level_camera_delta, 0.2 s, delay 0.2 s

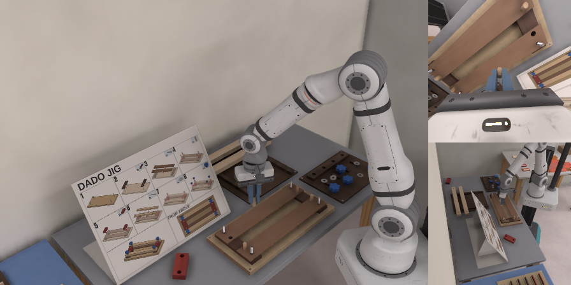R 90 957 1133, 1 100 1, -98 1 -21, 10. Base. Camera 1922, -2 55 84, 100 4 0

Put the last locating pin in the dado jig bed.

R433516425499500501490 B500500500
